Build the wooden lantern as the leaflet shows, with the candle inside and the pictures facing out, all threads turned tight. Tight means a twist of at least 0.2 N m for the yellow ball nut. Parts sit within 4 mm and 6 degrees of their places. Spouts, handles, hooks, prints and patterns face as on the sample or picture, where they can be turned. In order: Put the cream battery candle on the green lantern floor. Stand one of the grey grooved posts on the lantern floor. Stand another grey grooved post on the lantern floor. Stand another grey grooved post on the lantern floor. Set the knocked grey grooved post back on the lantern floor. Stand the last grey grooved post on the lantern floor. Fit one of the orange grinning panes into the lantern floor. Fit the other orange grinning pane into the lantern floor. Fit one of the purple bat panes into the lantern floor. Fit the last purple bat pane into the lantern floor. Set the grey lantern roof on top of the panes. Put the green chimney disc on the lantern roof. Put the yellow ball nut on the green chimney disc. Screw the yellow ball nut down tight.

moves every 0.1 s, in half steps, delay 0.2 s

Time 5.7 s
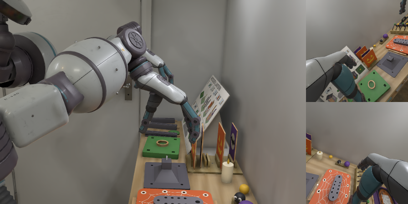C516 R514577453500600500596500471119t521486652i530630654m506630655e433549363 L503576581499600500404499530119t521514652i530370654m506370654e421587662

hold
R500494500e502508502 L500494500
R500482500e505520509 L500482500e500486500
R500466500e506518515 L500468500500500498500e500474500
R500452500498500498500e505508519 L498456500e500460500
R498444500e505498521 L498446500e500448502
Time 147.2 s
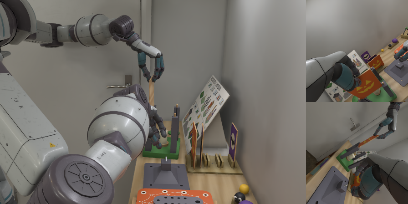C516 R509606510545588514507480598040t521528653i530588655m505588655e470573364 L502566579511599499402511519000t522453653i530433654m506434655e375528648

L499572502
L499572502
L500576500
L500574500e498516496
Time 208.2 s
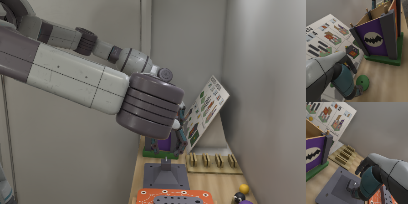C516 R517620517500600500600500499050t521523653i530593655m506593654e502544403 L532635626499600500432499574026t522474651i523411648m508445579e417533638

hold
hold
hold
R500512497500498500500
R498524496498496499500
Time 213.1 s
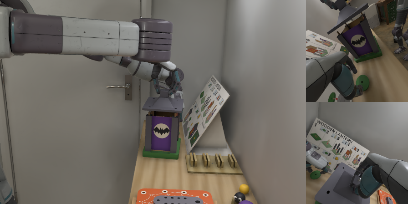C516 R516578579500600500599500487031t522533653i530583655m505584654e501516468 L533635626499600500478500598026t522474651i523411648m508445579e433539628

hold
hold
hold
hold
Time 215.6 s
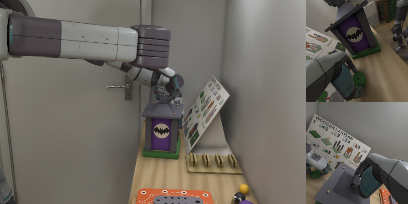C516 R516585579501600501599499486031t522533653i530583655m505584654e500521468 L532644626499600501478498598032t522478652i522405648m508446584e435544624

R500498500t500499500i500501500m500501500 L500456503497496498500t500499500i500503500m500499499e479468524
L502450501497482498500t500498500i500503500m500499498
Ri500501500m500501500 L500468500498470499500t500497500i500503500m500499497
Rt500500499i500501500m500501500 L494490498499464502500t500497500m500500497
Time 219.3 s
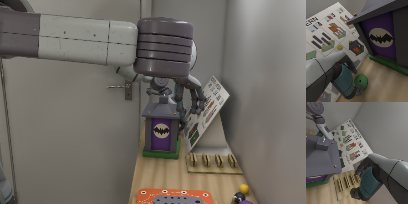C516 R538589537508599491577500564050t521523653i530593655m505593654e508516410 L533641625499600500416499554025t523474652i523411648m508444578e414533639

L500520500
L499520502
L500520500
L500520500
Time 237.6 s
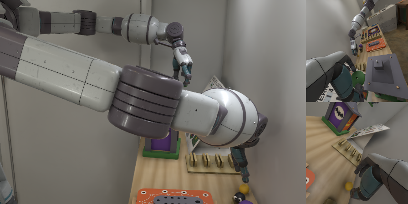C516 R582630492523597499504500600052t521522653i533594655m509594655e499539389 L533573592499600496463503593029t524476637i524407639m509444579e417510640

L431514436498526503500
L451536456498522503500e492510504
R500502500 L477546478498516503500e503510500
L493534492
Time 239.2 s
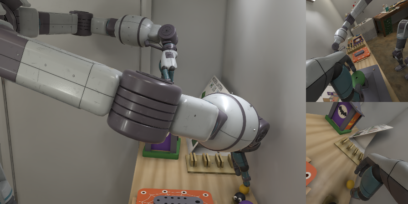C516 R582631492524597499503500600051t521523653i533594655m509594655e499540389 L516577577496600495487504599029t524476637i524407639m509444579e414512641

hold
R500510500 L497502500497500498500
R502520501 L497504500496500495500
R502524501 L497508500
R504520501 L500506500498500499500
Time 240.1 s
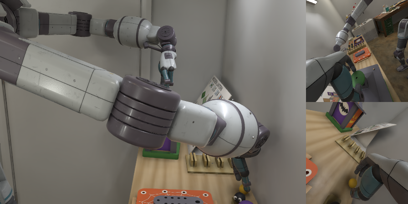C516 R583637492523597499503500600051t521523653i533594655m509594655e499543391 L516579577498600493487507599029t524476637i524407639m509444579e413513642

R500518500 L500508500
R503516500 L500508500
R503510500
R503504500
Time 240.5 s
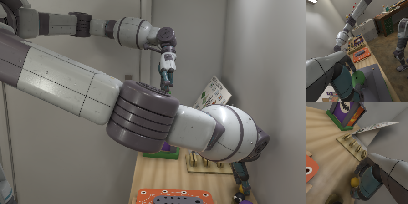C516 R583640492523597499503500600051t521523653i533594655m509594655e498546393 L516580577498600493487507599029t524476636i524407639m509444579e413514642

hold
hold
hold
hold
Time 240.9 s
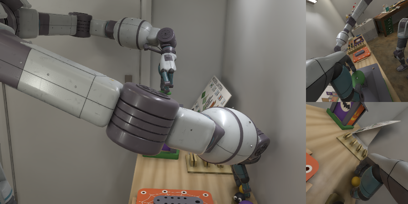C516 R584642492524597499503500600051t521523653i533594655m509594655e498547393 L516581577498600493487507599029t524476636i524407639m509444579e413514642

hold
L501506498
L501512498
L500514500
L500512500
hold
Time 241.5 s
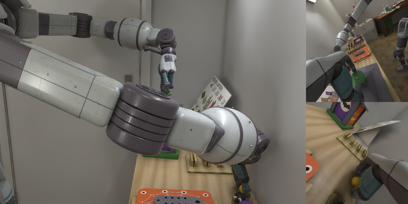C516 R584642492524597499503500600051t521523653i533594655m509594655e498547393 L516582577498600493487506599029t524476636i524407639m509444579e413514642

L500504500
Lt500496499i500505498
hold
hold
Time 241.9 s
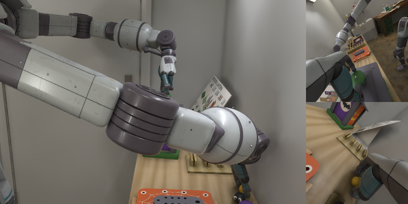C516 R584642492524597499503500600051t521523653i533594655m509594655e498547393 L516583577498600493487506599029t524476636i524407639m509444579e413515642

R500498500t500502500i500498500m500498500 L502500501t500497500i500504499
Rt500505500i500495500m500495500 L502498501t500499500i500501500
Rt500505500m500495500 L500498500t500500501i500500501
Rt500505500i500495500m500495500 Lt500501502i500499502
Rt500504500i500495500m500495500 Lt499501503i499498503
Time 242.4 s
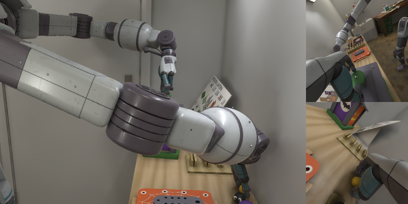C516 R584641492524597499503500600047t522524653i533592655m509592655e498547393 L516583577498600493487506599030t524476636i524407638m509444579e413515642

Rt500504500i501495500m500495500 Lt498501502i499498503
Rt500505500i500495500m500495500 Lt498503506i499497506
R500500500t500505500i500495500m500495500 L500496500t499509511i499496509m500501504
Rt500505500i500495500m500495500 L500472500t499509511i499494509m500500507
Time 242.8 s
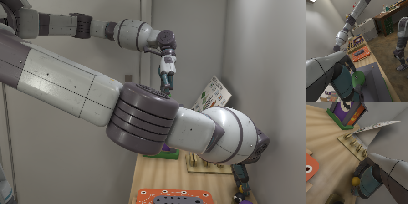C516 R584641492524597499503500600035t522530654i533585655m509585655e498547393 L516583577498600493487506599032t523477639i523405641m509444579e413515642

Rt500505500i500495500m500495500 L501448498500498500500m500500507e499476502
Rt500503499i500499499m500499499 L506444499500488507500t499505503i499498502m500500507
Rt500509497i499497499m500497498 L512460504499478514500t500500501m500501506
Rt501515496i499495498m500494497 L521484508497470518500i500499500m500501505
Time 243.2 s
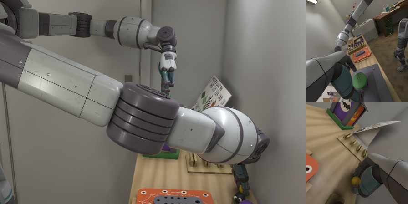C516 R584641492524597499503500600027t522533654i534580655m509580655e498547393 L516577577498600493487507599045t522487651i522398652m509445585e413513642

R502496501t501516496i499493498m499493497 L529502512496468519500t500499499
R498478503500498500500i499492498m499492497e503480492 L531512516493466520500t499500499m500500502
R487458508500496500500 L528516516494466518500t500500499
R460444520500490500500m500493498 L520516520492466517500
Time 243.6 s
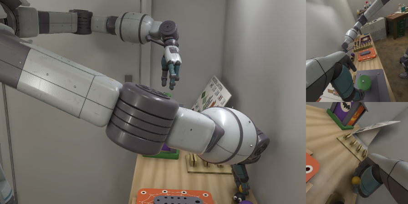C516 R584641492524597499503500600025t522535653i533580654m509580654e498547393 L520573578488599490467505594045t521487652i521397652m509446592e415511641

R432442534500482500500 L516518522492468517500
R418442543500480500500e502464477 L511518526491468516500e493502502
R415442546499480502500e503462482 L508518529489468514500
R414444551500480503500e504466491 L502518531489466514500
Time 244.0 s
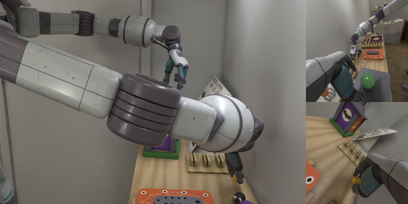C516 R576631496524597501496500600024t521535653i534580654m509580654e499540388 L524576582478596481444504583045t522487651i522397652m509446593e416512641

R416446552500480503500e505470496 L494518531488466513500
R418444553500480503500e508472503 L487516530486466512500t498500500
R418442556499478502500e508472509 L482518527486468512500
R418444559499478502500e511474516 L479520524486468512500
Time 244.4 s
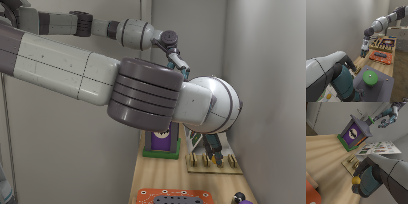C516 R556617508524597505480500598024t521535653i534580654m509580654e500530386 L525580588474590465423502564045t521487651i522397652m509446593e410513643

R423440560502480501500e512474521 L480520523484466511500t501500500
R426442562500480503500e513474530 L480526520483466510500
R428440566499480502500e514476538 L481530516484468508500
R433440570499480502500e515476546 L486530512482468507500
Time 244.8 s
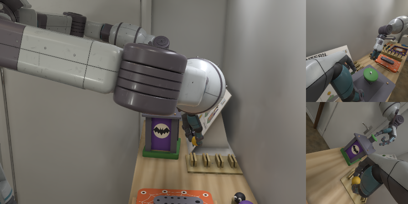C516 R541606518523597508467500594024t521535653i534580654m509580654e502526388 L521583592476584451411501546045t520487651i522397652m509446593e403515645

R439440572502480501500e516476552 L490534510482468507500
R442440574502478501500e516476559 L492534507486472505500
R448440579500480500500e517478568 L496530505490480503500
R456438582499480502500e515478576 L499516502494488501500
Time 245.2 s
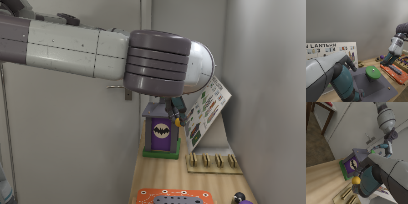C516 R525592535521597511452500588024t521535653i534580654m509580654e506519401 L518590594485575435402499521045t521487651i522397652m509446593e393518647

R462444587499480502500e514482585 L500510500497494500500
R472440591502480501500e509482592
R479444594500480500500e506484599 L500500500
R490452600500480500500e501490608
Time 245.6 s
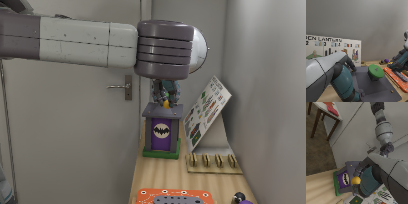C516 R517581550519597514441501581024t521535653i534580654m509580654e508516414 L518593594490572431401499514045t521487651i522397652m509446593e391519648

R498464599500480500500e496496612
R504484578501484498500e491504588
R506506549501490498500e491512558
R506514522501494498500e496512529
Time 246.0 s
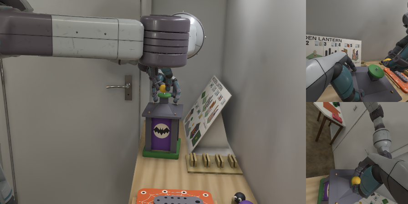C516 R514571571516597516429500571024t521535653i534580654m509580654e509514436 L518593594490572431401499513045t521487651i522397652m509446593e391519648

R504506505t503515496
hold
R500500500
hold
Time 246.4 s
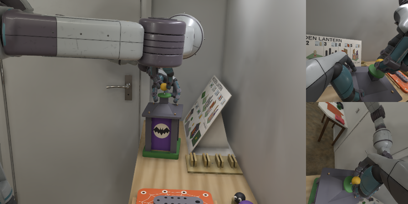C516 R515572578516597517425500567024t521535653i534580654m509580654e507515444 L518593594490572431401499513045t521487651i522397652m509446593e391519648

hold
hold
hold
hold
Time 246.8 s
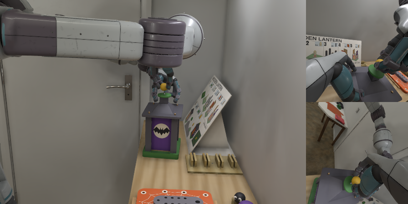C516 R515572578516597518425501567024t522536653i534580654m509579654e507515444 L518593594490572431401499513045t521487651i522397652m509446593e391519648

R501502498 L500510500i500502497
R501506498 L500522500t501497495i501505492
R501508498 L499526502t501496493i501505492
R502508501 L502520501i501504492
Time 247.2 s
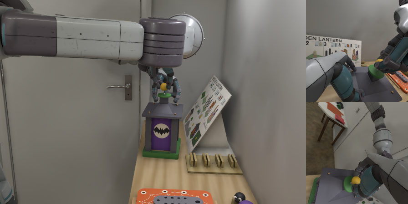C516 R515572578516597518425501567024t522536653i534580654m509579654e507515444 L518594594490572431401499513044t521487651i522398651m509446593e392519647

R502506501 L502512501t501496492i501502495
R500510500 L498514499t499496498i500502500m500500499
R500510500 L498514499t500492498i501506499m500500496
R500508500 L500514500t499499498i500500499m500500501
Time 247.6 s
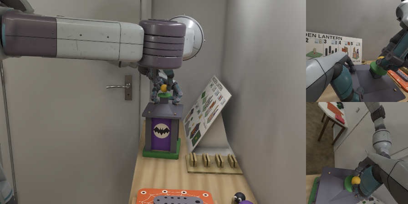C516 R515574578516597518425500567024t522536653i534580654m509579654e507517444 L518598594490572431401499513035t524481641i523405641m509446593e393521647

R502506501 Lt498499499i500500499m500500501
R502506501 Lt498496499i500502500m500500499
Lt498493498i500504499m500501496
Lt498495498i500502499m500500496
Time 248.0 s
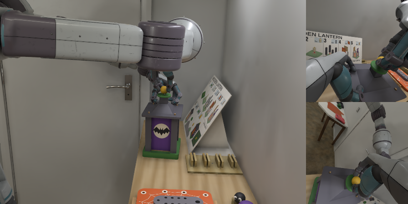C516 R515575578516597518426500567024t522536653i534580654m509579654e507518444 L518599594490572431401499513032t526480640i524408639m509446592e393521647

Lt498498499i499500500m500500496
Lt498501500i499498501m500500496
Lt498502500i499497501m500500496
Lm500500499
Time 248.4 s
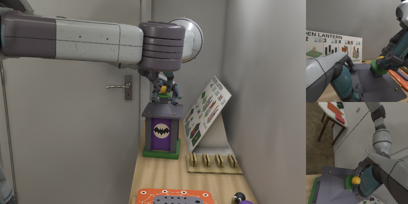C516 R515575578516597518426500567024t522536653i534580654m509579654e507518444 L518599594490572431401499513027t526475638i525410638m509446588e393521647

R502504501499502502500 Lt498502500i499496501m500500501
R502504501496514505500 Lt498503500m500500503
R500504503492526507500 Li499496502m500500503
R502504504491532508500e501474498 Lm500500503
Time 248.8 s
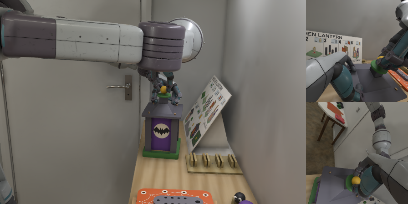C516 R515575578516597518426500567024t522536653i534580654m509579654e507518444 L518599594490572431401499513027t526476638i525409638m509446585e393521647

R502504504492532511500 Lt498502501m500500503
R503504502492534511500
R503504502492534511500
R503502502493534512500i499492498e501476496 Lm500500501
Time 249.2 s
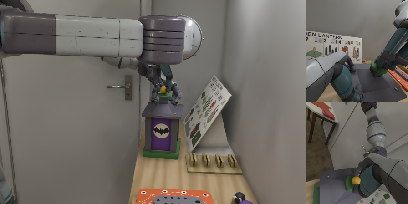C516 R515575578513599509441500581024t521535653i534580654m509579654e507514444 L518599594490572431401500513029t525477637i525409639m509446589e393521647

R503504502495534514500
R503504502496534512500
R502504501496534512500
R502504501498534509500e502470491
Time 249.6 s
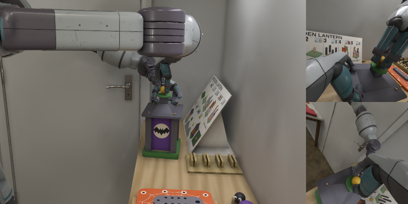C516 R515575578505600502463500593024t521536653i534579654m509579654e507509444 L518599594490572431401499513029t525477638i525409639m509446590e393521647

R502504501499532504500
R500504500500520500500 Lm500500501
hold
hold
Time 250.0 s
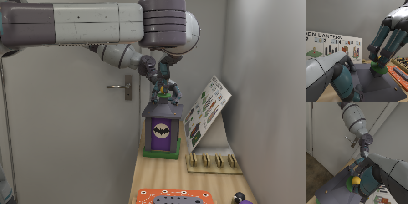C516 R515575578500600500486500599023t521535653i534579654m509579654e508503442 L518599594490572431401499513029t525477638i525409639m509446591e393521647

R500504500499514502500
R500504500499528502500
R500504500500542500500
R500502500500552500500
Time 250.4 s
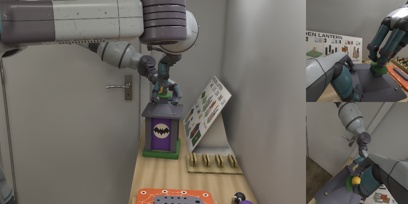C516 R515575578500600500493500600023t521536653i534579654m509579654e508501441 L518599594490572431401499513029t525477638i525409639m509446591e393521647

R500504500500556500500e491448508
R500504500500560500500e499496504
R500504500500562500500e506542502
R500504500500564500500e508570506
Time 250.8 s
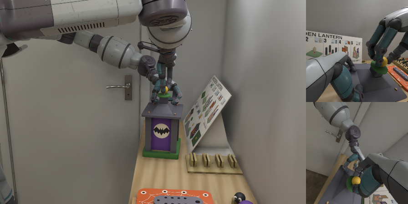C516 R515575578500600500527500596023t521536653i534579655m509579654e506489442 L518599594490572431401499513029t525477638i525409639m509446591e393521647

R500504500500574500500t503515496i498491497e504562525
R500504500498588499500
R498504503498596499500
R499502504498600499500e478522589
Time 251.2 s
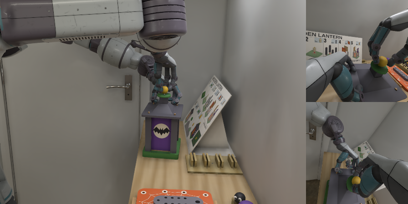C516 R515575578499600501575500567023t522536653i534580654m509579654e507501447 L518599594490572431401499513029t525477638i525409639m509446591e393521647

R499502504498602499500e475574594
R500504503498604499500
R500506503497606500500e460540607
R501504506496606499500
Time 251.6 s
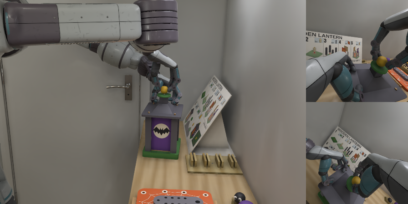C516 R515575578499600501600501500023t522536653i534580654m509579654e502512465 L518599594490572431401499513029t525477638i525409639m509446591e393521647

R499504504496592499500e456512592
R500504503497570498500e466494569
R502502501497544498500e476484545
R502502501498520499500
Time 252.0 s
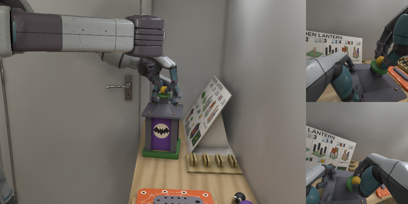C516 R515575579499600501580501440023t522536653i534580654m509579654e495514480 L518599595490572431401499513029t525477638i525408639m509446591e393521647

hold
hold
R502502501500498500500t502511497i499494498m500496499
R500502500500494500500t500503500i500498500m500499500
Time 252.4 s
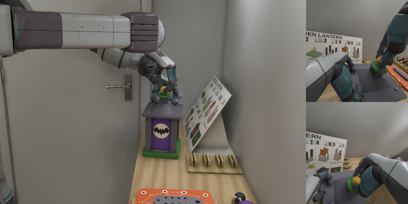C516 R515575579500600500567500426023t522536653i534580654m509579654e492513486 L518599594490572431401499513029t525477638i525408639m509446591e393521647

R500502500500492500500t500499500i500501500m500501500
R500502500500488500500
R500504500499476502500t500499500m500501500
R500502500500462500500i499500500m500501500e518482466
